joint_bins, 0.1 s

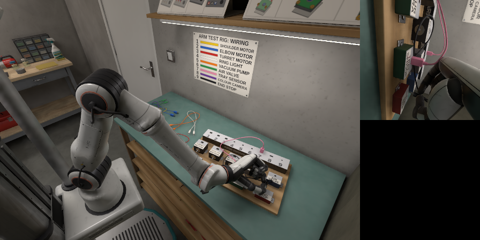R joints 38 20 126 130 47 118, 631 -352 72, 53 -71 -46, 81 59 3, 0, tips 23 52 156, 26 78 158, 10 64 89, -15 61 79, -32 60 72. Torso joints 504. Base. Camera 156 -547 731, 38 70 -60, 85 -52 -7

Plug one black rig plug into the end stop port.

129 129 127 127 128 129 0 128 128 128 128 128 128 128 128 128 128 128 128 128 128 128 128 128 128 128
